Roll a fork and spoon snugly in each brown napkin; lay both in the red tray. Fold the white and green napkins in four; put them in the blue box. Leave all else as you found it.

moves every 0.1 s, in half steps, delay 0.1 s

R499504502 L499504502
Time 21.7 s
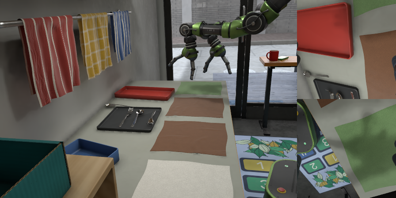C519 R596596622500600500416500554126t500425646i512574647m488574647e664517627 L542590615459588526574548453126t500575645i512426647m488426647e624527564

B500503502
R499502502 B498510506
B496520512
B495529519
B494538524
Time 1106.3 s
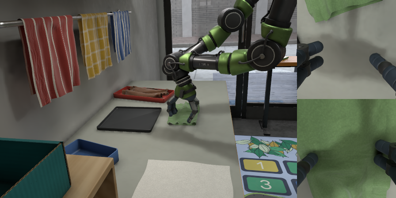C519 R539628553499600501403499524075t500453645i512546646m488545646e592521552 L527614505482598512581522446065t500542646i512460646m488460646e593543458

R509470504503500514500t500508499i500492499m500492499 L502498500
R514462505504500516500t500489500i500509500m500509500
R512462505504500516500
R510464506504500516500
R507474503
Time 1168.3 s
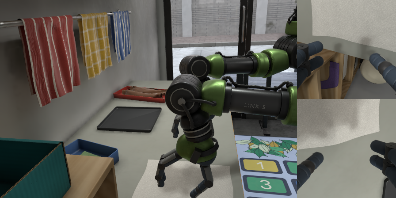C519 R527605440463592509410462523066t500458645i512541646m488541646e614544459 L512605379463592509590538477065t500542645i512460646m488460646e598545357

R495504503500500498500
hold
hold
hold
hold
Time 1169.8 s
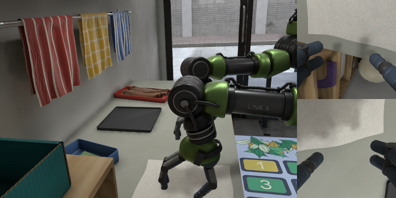C519 R528607439466594509409465523066t500458645i512541646m488541646e616544457 L513607379465593508591536477065t500542645i512460646m488460646e600545356

R496550509495504479500 L488550509494504477500
R496550509495504479500 L490550509494504477500
R497548507493502479500 L492548508494504477500
R499542504493502479500 L495544505495502479500
R501538504495500479500 L499538504495500481500
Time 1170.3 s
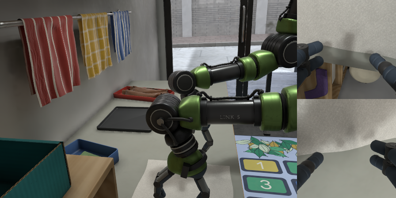C519 R527618441481598505406480526066t500458645i512541646m488541646e605541456 L510617381481598505595519474065t500542645i512460646m488460646e587543359

R500534502495500481500 L499534502496500482500
R500532500495500481500 L500532502496500482500
R500532500494500483500 L498532500496500482500
R500530502494500483500 L500530500494500483500
R502520501 L502520500495500487500
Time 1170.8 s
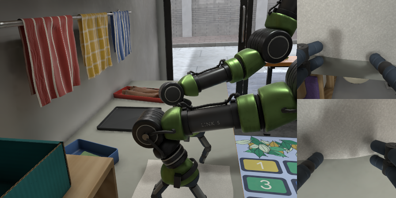C519 R527625441495600501404495527066t500458645i512541646m488541646e593537456 L510625381495600502596506473065t500542645i512460646m488460646e576540363

R502510501499500494500
L502500500500500498500
R502498500
L502498500
hold
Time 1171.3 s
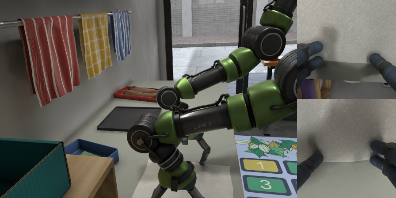C519 R527627441499600500404499527066t500458645i512541646m488541646e588534455 L510627381499600500596501473065t500542645i512460646m488460646e571538364

L502500501
R501500498 L503500503
R501502498 L503502505
R501504496 L503504505
hold
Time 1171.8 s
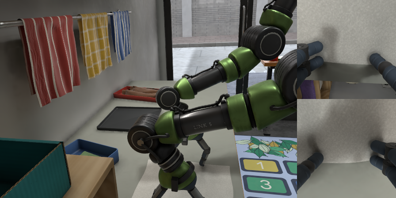C519 R527627441499600500404499527066t500458645i512541646m488541646e588534455 L510627381499600500596501473065t500542645i512460646m488460646e571538364

hold
Lt500501500
hold
Rt500505500i500495500m500495500 Lt500495500i500505500m500505500
hold
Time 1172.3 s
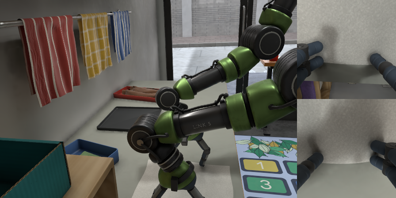C519 R526628440499600500404499527066t500458645i512541646m488541646e587533455 L510628382499600500596501473065t500542645i512460646m488460646e570537365

Li500505500
Rt500505500i500495500m500495500 Lt500495500i500505500m500505500
Rt500505500i500495500m500495500 Lt500495500i500505500m500505500
Rm500495500 Li500505500m500505500
Rt500505500i500495500m500495500 Lt500495500i500505500m500505500
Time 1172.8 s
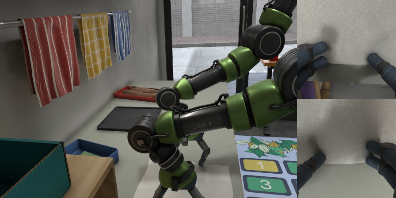C519 R527628440499600500404499527055t500462645i512534646m488534647e587533455 L510628382499600500596501473055t500538645i512467646m488466646e570538365

Rt500505500i500496500m500495500 Lt500495500i500505500m500505500
Ri500496500m500495500 Li500505500m500505500
Rt500505500i500496500m500495500 Lt500495500i500505500m500505500
Rt500505500i500496500m500495500 Lt500501500i500505500m500505500
Rt500505500i500496500m500495500 Lt500501500i500505500m500505500
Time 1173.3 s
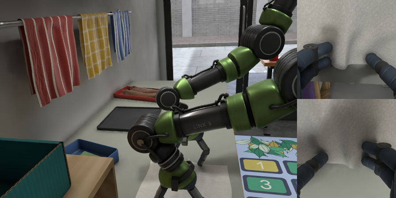C519 R527627440499600500404499527046t500466646i512529646m488528647e587533455 L510627382499600500596501473046t500536645i512473646m488472646e570538365

Rt500505500i500496500m500495500 Li500505500m500505500
Rt500505500i500496500m500495500 L502504500500500502500i500505500m500505500
Rt500505500i500496500m500495500 Li500505500m500505500
Rt500505500i500496500m500495500 Li500505500m500505500
Rt500505500i500496501m500495500 Li500505500m500505500
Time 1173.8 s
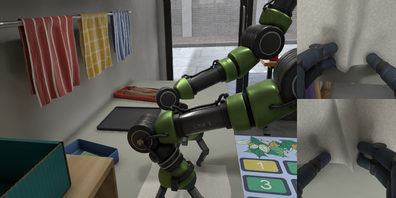C519 R527627440499600500404499527036t500469646i512523646m488521647e587533455 L510628382499600500596501473041t500537645i512480646m488478647e570538365

Rt500505500i500496501m500495500 Li500505500m500505500
Rt500505500i500496500m500495500 Li500505500m500505500
Rt500506500i500494500m500495500 Li500505500m500505500
Ri500494500m500495500 Li500505500m500505500
Rt500501500i500495500m500495500 Li500505500m500505500
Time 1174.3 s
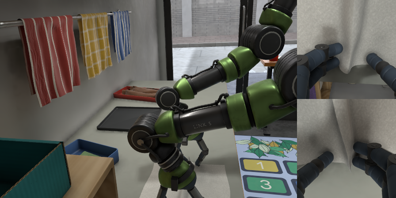C519 R527627440499600500404499527025t500473646i512517647m488514647e587533455 L510627382499600500596501473035t500537645i512487647m488484647e570538365

Ri500494500m500494500 Li500505500m500505500
Ri500494500m500494500 Li500505500m500505500
Ri500494500m500494500 Li500505500m500505500
Ri500494500m500494500 Li500505500m500506500
Ri500494500m500494500 Li500506500m500506500
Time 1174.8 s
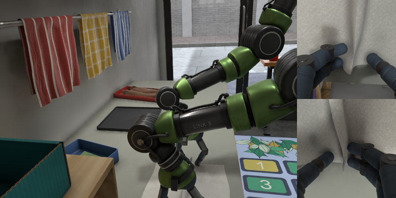C519 R526627440499600500404499527018t500473646i512510647m488508647e587533455 L510627382499600500596501473030t500538645i512493647m488488647e570538365

Ri500494500m500494500 Li500506500m500506500
Ri500494499m500495499 Lm500506499
Rt500505499i500497498m500496498 Lm500506499
Rt500512497i500493496m500493496 Lm500506499
Rt500517495i500491495m500490495 Lt500494500i500505498m500503499
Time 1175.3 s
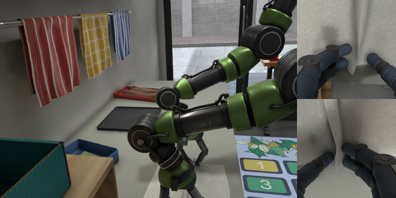C519 R527627440499600500404499527010t500474645i512501646m488500646e587533455 L510627382498600500596502473023t500538645i512499647m488497646e570538364

Rt500515495i500491496m500491495 Lt500488498i500509496m500506497
Rt500510496i500493497m500492496 Lt500483497i500512494m500509495
Rt500509497i500493497 Lt500484497
Lt500488498m500507497
Lt500492499m500506499
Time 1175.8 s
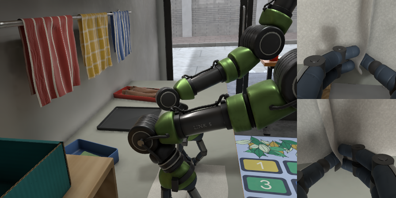C519 R526628440499600500404499527000t500483643i512497644m488497644e587533455 L510628382499600500596501473000t500524643i512509642m488506642e570538364

Lt500493498
Ri500493497 Lt500493498
hold
Rt500510497
hold
hold
hold
Rt500510496i500492496
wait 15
R504494499501500506500t500514494i500489494m500489494 L504494499501500506500t500489496i500506496m500506496
R504488499502500510500t500516494i500488494m500488494 L504486499502500510500t500487496i500507496
R504482499503500514500t500516493 L504480499503500514500m500507496
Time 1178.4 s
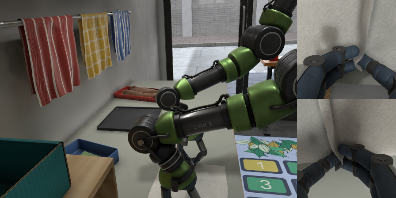C519 R526628440498600501404498527000t500484644i512497644m488497644e588534455 L510628382498600500596502473000t500521643i512508642m488509642e571538364

R504476499504500516500 L506476501506500515500t500488496
R504470501505500519500i500488493m500488493 L506470501507500519500
R506464501506500523500 L504464499507500523500
R506460501508500525500 L504460499506500525500
R506456499508500525500 L506456499506500525500
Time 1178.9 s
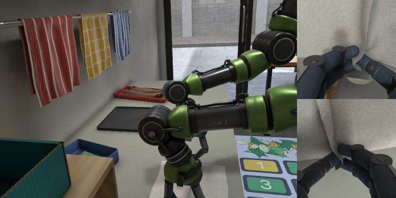C519 R527623440486599504405486527000t500484644i512497645m488496644e599539456 L510623382486599504595514473000t500520643i512508642m488509642e582542361

R502450501506496525500 L512450499506496525500
R499446504506490525500 L518446500506490525500
R497442507506488525500 L525442500506486525500
R498442509506486523500 L529442501506484523500
R501448512503482520500 L538446505503482520500
